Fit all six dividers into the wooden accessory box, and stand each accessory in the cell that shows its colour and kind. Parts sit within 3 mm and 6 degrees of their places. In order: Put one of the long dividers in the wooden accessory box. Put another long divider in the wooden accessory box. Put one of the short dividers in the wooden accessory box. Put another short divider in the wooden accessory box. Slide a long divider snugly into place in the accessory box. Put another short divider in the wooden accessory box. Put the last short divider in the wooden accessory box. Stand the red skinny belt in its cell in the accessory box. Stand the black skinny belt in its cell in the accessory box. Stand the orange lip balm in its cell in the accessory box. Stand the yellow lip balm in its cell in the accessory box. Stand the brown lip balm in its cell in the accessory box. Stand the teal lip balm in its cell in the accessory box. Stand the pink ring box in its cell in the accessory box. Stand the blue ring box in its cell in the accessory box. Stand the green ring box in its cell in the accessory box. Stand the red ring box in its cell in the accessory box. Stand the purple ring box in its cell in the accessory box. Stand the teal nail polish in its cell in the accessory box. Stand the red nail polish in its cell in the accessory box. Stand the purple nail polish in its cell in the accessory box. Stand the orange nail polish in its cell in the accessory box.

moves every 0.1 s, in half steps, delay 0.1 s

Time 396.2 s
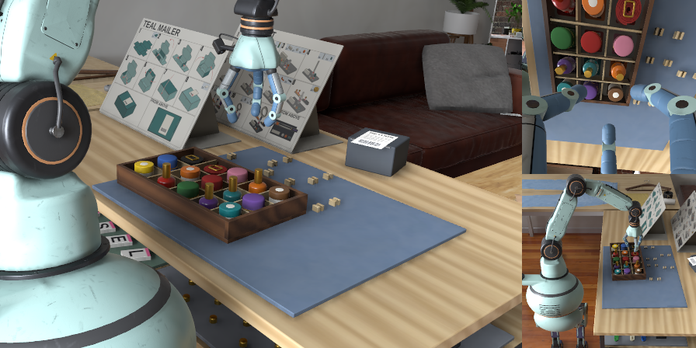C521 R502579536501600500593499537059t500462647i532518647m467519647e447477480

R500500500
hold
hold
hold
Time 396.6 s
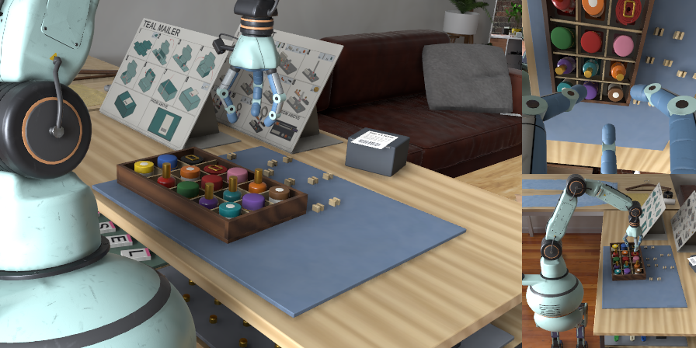C521 R502579536501600500593499537059t500462647i532518647m467519647e447477480

hold
hold
hold
hold
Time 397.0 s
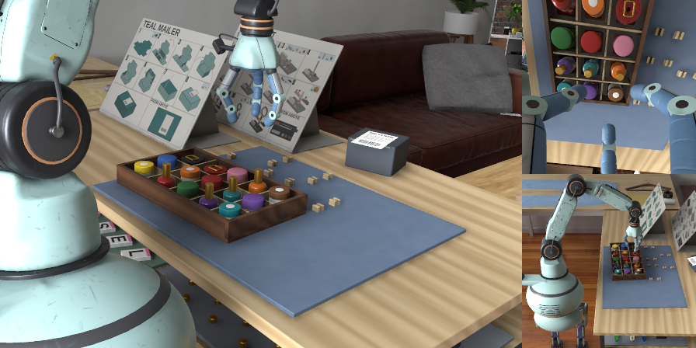C521 R502579536501600500593499537059t500462647i532518647m467519647e447477480

done
